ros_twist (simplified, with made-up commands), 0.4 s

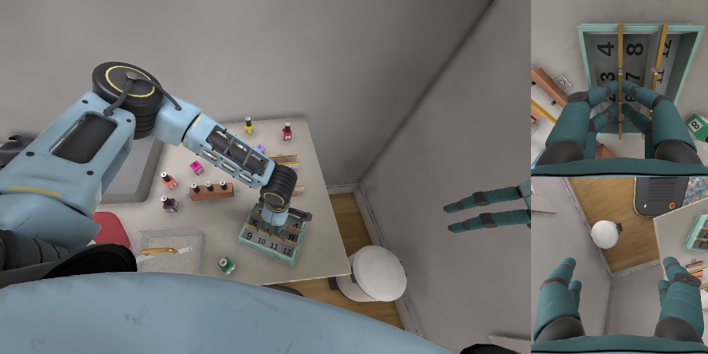R 321 -365 295, 0 0 -100, 0 100 0, 112, tips 19 -66 131, 19 66 131, -19 66 131, -19 -66 131. L 334 19 43, 0 1 -100, -99 16 0, 0, tips 19 8 129, 19 -6 130, -19 -5 130, -19 8 130. Base. Camera 119 -13 645, 51 14 -85, 23 -97 -2

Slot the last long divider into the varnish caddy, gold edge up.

right_twist: {linear: {x: 0.000, y: 0.000, z: 0.000}, angular: {x: 0.00, y: 0.00, z: 0.00}}
right_gripper: {position: 0.112}
right_thumb: {thumb_x: 0.000, thumb_y: 0.000, thumb_z: 0.000}
right_index: {index_x: 0.000, index_y: 0.000, index_z: 0.000}
right_middle: {middle_x: 0.000, middle_y: 0.000, middle_z: 0.000}
right_ring: {ring_x: 0.000, ring_y: 0.000, ring_z: 0.000}
left_twist: {linear: {x: 0.000, y: 0.000, z: 0.000}, angular: {x: 0.00, y: 0.00, z: 0.00}}
left_gripper: {position: 0.004}
left_thumb: {thumb_x: 0.000, thumb_y: 0.074, thumb_z: 0.041}
left_index: {index_x: 0.000, index_y: -0.107, index_z: 0.083}
left_middle: {middle_x: 0.000, middle_y: -0.112, middle_z: 0.087}
left_ring: {ring_x: 0.000, ring_y: 0.109, ring_z: 0.082}
cmd_vel: {linear: {x: 0.000, y: 0.000}, angular: {z: 0.000}}
